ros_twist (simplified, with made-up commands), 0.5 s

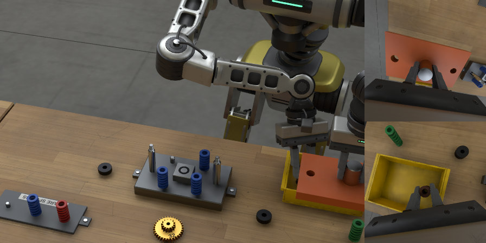R 354 140 48, 37 26 -89, 57 -82 0, 24. L 470 247 192, -1 0 -100, 15 -99 0, 32. Base. Camera 1308 252 972, -70 -31 -64, -40 92 -1

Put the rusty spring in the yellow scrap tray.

right_twist: {linear: {x: -0.001, y: 0.000, z: -0.012}, angular: {x: 0.01, y: 0.00, z: 0.00}}
right_gripper: {position: 0.042}
left_twist: {linear: {x: 0.000, y: 0.000, z: 0.000}, angular: {x: 0.00, y: 0.00, z: 0.00}}
left_gripper: {position: 0.000}
cmd_vel: {linear: {x: 0.000, y: 0.000}, angular: {z: 0.000}}
